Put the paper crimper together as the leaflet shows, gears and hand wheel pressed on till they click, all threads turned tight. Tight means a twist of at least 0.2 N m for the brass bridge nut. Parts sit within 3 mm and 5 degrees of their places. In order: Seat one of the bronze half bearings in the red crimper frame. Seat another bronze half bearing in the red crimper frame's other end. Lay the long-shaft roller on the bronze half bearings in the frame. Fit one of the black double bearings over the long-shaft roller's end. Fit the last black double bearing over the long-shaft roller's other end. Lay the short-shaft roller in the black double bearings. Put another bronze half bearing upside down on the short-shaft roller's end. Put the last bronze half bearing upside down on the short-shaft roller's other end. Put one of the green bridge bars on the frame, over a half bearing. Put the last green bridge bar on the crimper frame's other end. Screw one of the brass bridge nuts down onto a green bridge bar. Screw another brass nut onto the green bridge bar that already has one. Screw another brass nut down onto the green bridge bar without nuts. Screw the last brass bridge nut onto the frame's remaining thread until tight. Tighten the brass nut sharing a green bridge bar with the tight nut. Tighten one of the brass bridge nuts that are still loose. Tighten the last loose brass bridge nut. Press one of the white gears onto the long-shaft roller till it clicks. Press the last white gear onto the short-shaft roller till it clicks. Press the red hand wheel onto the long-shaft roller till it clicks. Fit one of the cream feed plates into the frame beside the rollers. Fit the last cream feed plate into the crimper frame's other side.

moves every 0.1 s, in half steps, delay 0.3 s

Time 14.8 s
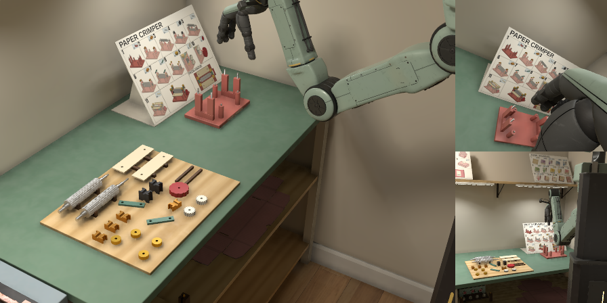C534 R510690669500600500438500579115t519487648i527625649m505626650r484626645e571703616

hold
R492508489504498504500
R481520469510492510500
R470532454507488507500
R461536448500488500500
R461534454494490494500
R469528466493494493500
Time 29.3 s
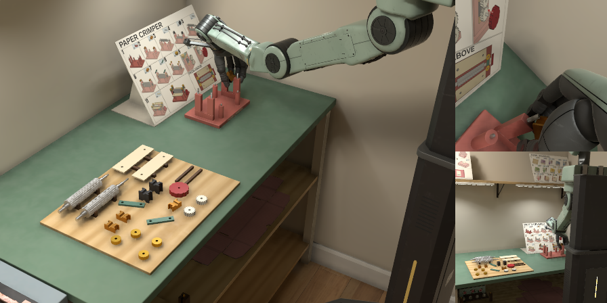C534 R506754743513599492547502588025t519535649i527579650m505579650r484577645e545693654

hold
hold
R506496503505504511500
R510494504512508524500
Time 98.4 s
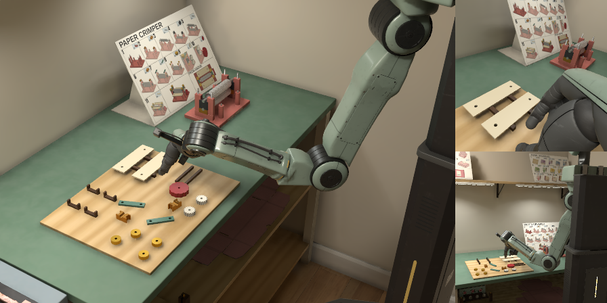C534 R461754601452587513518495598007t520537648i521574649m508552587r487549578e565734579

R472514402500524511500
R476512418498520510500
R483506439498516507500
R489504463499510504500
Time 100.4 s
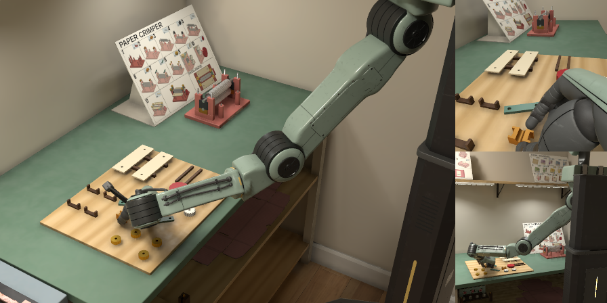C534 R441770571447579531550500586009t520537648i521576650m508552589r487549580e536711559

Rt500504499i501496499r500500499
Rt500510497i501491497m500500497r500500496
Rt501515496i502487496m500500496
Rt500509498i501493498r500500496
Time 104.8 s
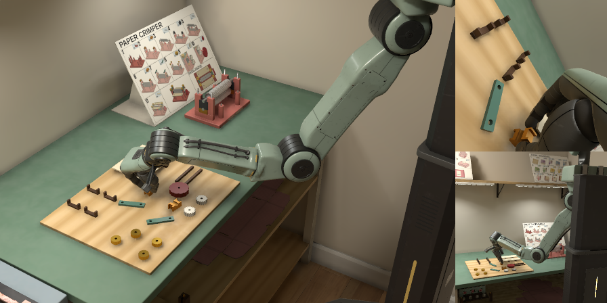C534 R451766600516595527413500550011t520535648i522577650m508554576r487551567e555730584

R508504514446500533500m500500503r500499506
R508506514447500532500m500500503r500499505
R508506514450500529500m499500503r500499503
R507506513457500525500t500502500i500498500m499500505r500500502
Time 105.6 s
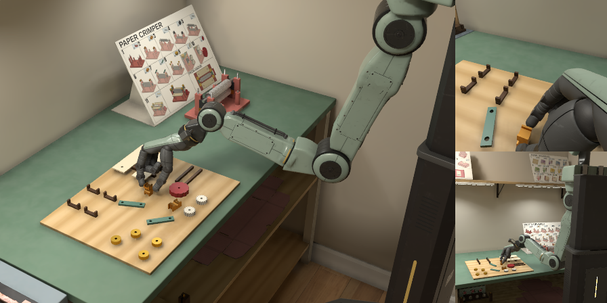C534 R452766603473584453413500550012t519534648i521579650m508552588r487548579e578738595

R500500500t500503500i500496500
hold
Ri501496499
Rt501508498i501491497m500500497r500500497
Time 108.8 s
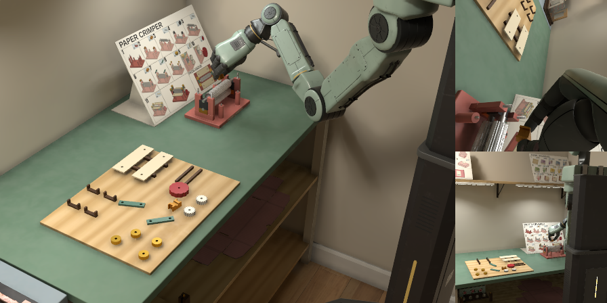C534 R501735719457579543430501429005t519539648i521571650m508554576r487551567e577718648

R529526558511482514500
R523536547508486511500
R515540527507492507500
R504538507
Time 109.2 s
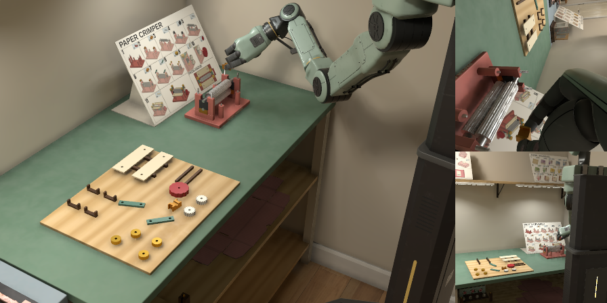C534 R508737734439567542444501417005t519539648i521571650m508554576r487551567e581712657

R499526499
hold
Rt503514496i502488496r500501500
hold
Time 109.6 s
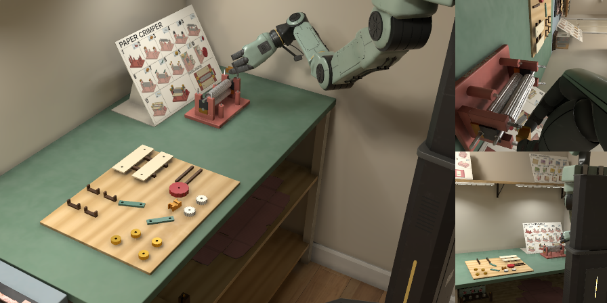C534 R511745741432561540449500414005t519539648i521571650m508554576r487551567e583706663

hold
R501504499
R501508499499500501500
R503510500
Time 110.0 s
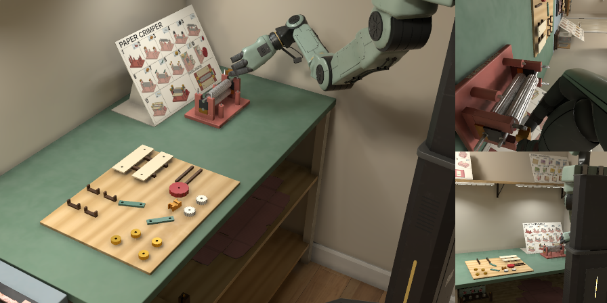C534 R511746741432561541449501414005t520539648i521571650m508554576r487552567e583707662

R501508501
R500508500
R500512500
R500512500
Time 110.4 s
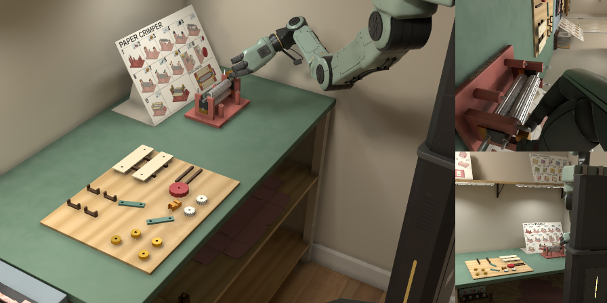C534 R511748741432561540449500414005t520539648i521571650m508554576r487552567e583706663

R501508501
hold
R500502500
R500502500
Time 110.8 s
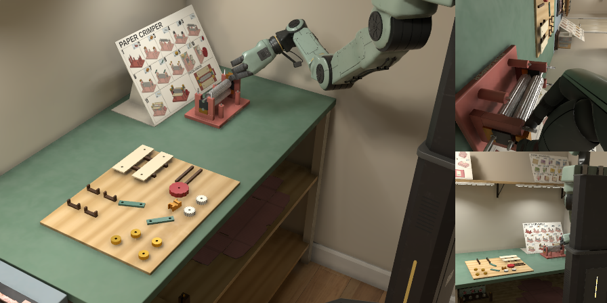C534 R511750741432561540449500414005t520539648i521571650m508554576r487552567e583706663

hold
Rt502511497i502490497
Rt501504499i501496499
R500502500499500499500t500499500i500501500
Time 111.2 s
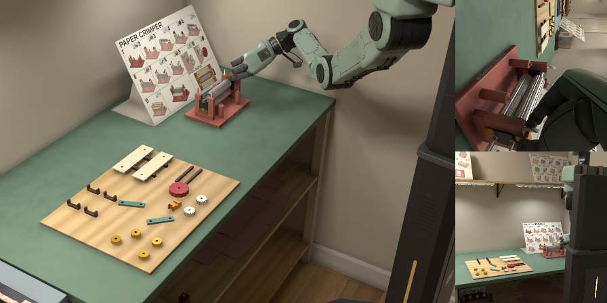C534 R511750741432561540449500414005t520539648i521572650m508554576r487552567e583706663

R500500500
R500498500501500501500t500499500i500501500
R500494500t500499500
R500490500t500498500i499502500
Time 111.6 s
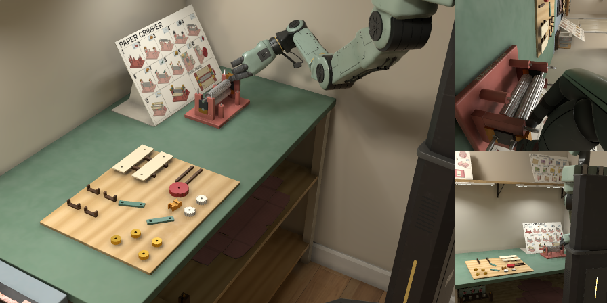C534 R511750741432561540449500414006t520538648i522572650m508554576r487552567e583706663

R500486500i499502500
R500486500t500499500m500500501r500500501
R500490500i500502500m500501504r500498505
Rt500499500i500502500m500500506r500499506
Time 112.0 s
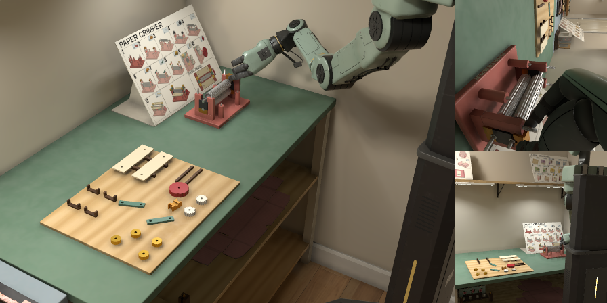C534 R511749741432561540449500414009t520536648i521574650m508554576r487552567e584706663

Rm500500507r500499506
Rm500496507r500499506
R499496499t500498500i500502500m500498506r500498505
R497476494500502500500t500498500m500499505r500498505
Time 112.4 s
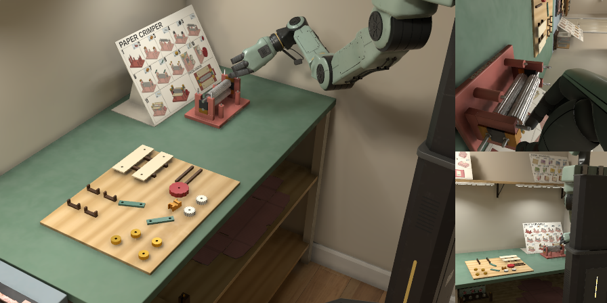C534 R511747741432561540449500414011t520535648i521577650m508554581r487551572e584706663

R495456486500504500500i499502500
R491462467500508500500m500501502
R487482452499514499500
R483494445499516499500
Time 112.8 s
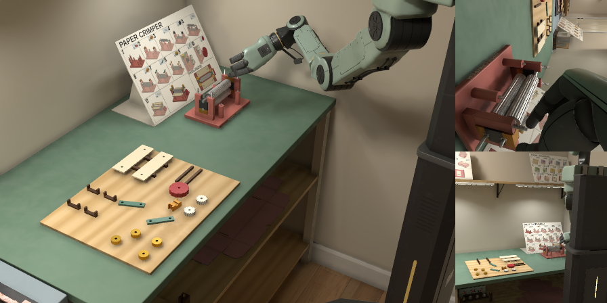C534 R511744740432561541448500414013t519533648i521579650m508552588r487548579e584709661

R481496443500516500500
R480498433499520501500
R479500423497524500500
R476500418499524499500
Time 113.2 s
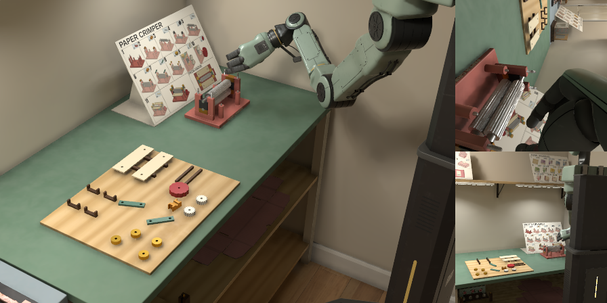C534 R508739732437562547441500419014t519533648i520580650m508552589r487548580e584717651

R470502409500526500500
R469506399497530500500
R469506393497532500500
R467508390500532500500
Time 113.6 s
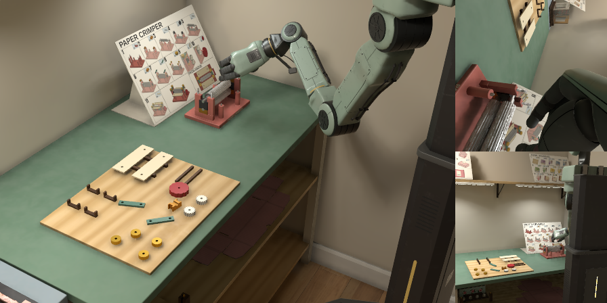C534 R504739714448563558426500433014t519533648i520580650m508552589r487548580e585732627

R468510395500532500500
R471510403497530500500
R472510410497526500500
R473512415499524501500
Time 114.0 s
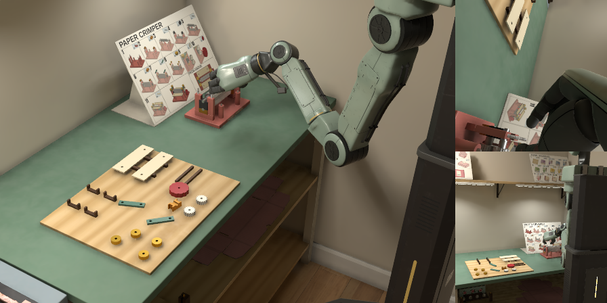C534 R498741693462564567413500451014t519533648i520580650m508552589r487548580e588738609

R476512418499524501500
R476512418499524499500
R475512419499526499500
R473512420497526500500
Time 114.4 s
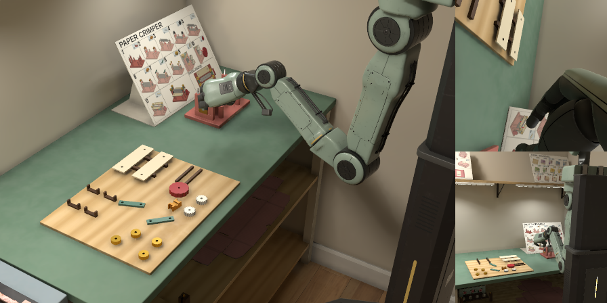C534 R492743671480565573404500473014t519533648i520580650m508552589r487548580e594740594

R475510419497524500500
R475510419497526500500
R475512416499526501500
R470514412497528500500
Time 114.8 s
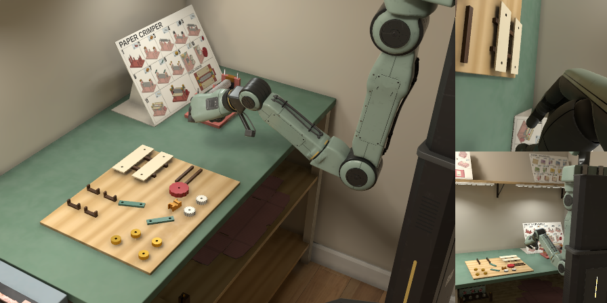C534 R487746653495566575400500493014t519533648i520580650m508552589r487548580e593740591

R469514405497530500500
R466514396497532500500
R464516390496534501500
R464516388494536500500
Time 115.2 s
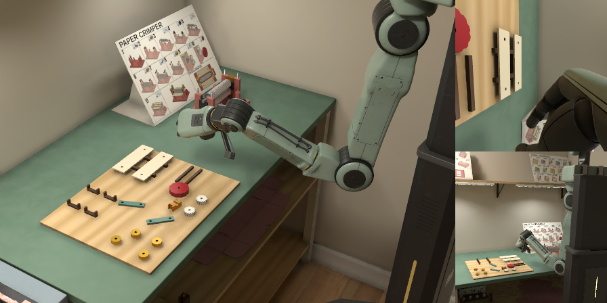C534 R482749633510567573401500514014t519533648i520580650m508552589r487548580e584739588

R464516388496536499500
R464514390496536501500
R466514399496534501500
R472512410496530501500
